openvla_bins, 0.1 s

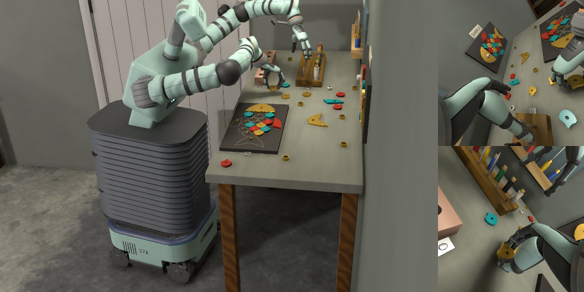R 223 -247 2135, 6 87 50, 100 -5 -3, 28, tips 13 19 104, 18 59 105, 3 61 105. L 334 -379 2134, 7 87 50, -46 -42 79, 81, tips 13 10 103, 18 -89 104, 3 -90 105. Base. Camera 897, -6 -87 -50

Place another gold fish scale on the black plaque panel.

123 128 116 128 122 125 43 128 128 128 128 128 128 128 128 128 128 128 128 128 128 128 255 128 128 128 128 128 128 128 128 128 128 128 128
